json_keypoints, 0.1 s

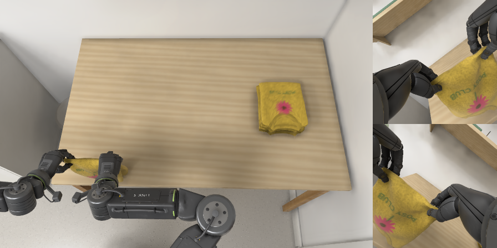R 480 -63 1036, 30 17 -94, 95 5 31, 3, tips 15 32 104, 19 48 107, 4 47 105, -12 41 103, -23 41 92. L 480 64 1036, 29 -17 -94, -95 5 -31, 2, tips 15 -33 103, 19 -49 106, 3 -48 106, -11 -40 103, -23 -42 92. Base. Camera 222 -361 1952, 40 6 -91, 6 -100 -4
{"right": {"points": [444.3, -82.5, 1148.7, 469.0, -63.2, 1032.3, 491.0, -62.2, 1039.5], "thumb": [15.2, 31.6, 104.3], "index": [18.6, 48.1, 106.7], "middle": [3.8, 46.7, 105.2], "ring": [-11.5, 41.4, 103.3], "little": [-23.3, 41.0, 91.7]}, "left": {"points": [444.3, 84.7, 1148.7, 469.2, 64.3, 1032.6, 490.1, 63.2, 1039.3], "thumb": [14.9, -33.5, 103.4], "index": [19.3, -48.5, 106.2], "middle": [3.1, -47.7, 106.1], "ring": [-10.7, -40.3, 102.6], "little": [-23.5, -41.5, 91.7]}, "base": [0.0, 0.0, 0.000]}

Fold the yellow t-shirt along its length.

{"right": {"points": [446.0, -82.6, 1147.9, 472.2, -63.2, 1032.0, 491.2, -62.3, 1038.2], "thumb": [17.1, 64.7, 86.1], "index": [15.6, 25.1, 95.7], "middle": [4.0, 37.7, 100.1], "ring": [-10.4, 40.0, 102.4], "little": [-23.2, 40.9, 91.8]}, "left": {"points": [446.0, 84.8, 1148.0, 471.9, 64.3, 1032.2, 490.9, 63.2, 1038.3], "thumb": [17.3, -62.7, 86.6], "index": [16.3, -28.1, 96.9], "middle": [4.2, -37.0, 100.3], "ring": [-10.6, -39.9, 102.5], "little": [-23.4, -41.5, 91.7]}, "base": [-22.3, 0.0, 0.000]}
